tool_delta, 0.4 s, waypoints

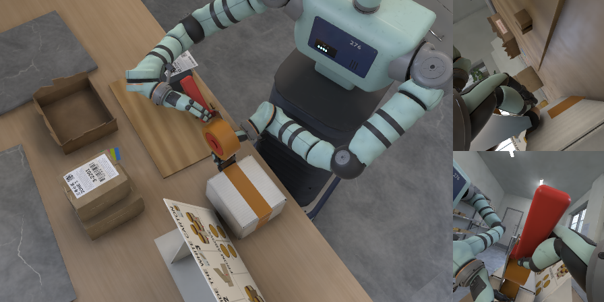R 30 1047 674, 80 58 -18, 35 -68 -64, 16, tips 10 23 104, 18 51 106, 4 53 105. L 80 1206 611, -27 34 -90, 96 0 -29, 0, tips 11 -39 102, 18 -39 104, 2 -40 104. Base. Camera 1282, 7 88 48, 100 -8 0

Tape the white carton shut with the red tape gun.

R497543512527498516485t506534484i498476489m500490496 L500502501t506474485i496521488m503510494 B500500500
